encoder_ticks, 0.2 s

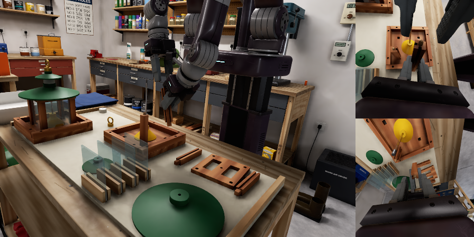R joints -27 17 36 94 35 28 -93, 391 51 1067, 1 31 -95, -100 0 -1, 36. L joints 8 26 53 88 67 44 20, 390 88 986, 0 -65 -76, -100 0 0, 19. Torso joints 846. Base. Camera 810 690 1175, -58 -75 -31, -80 59 7
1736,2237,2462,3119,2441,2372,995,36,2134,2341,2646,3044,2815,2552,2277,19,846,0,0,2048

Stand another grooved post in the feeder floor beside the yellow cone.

1727,2260,2477,3099,2461,2354,981,36,2134,2341,2645,3043,2815,2552,2278,0,846,0,0,2048
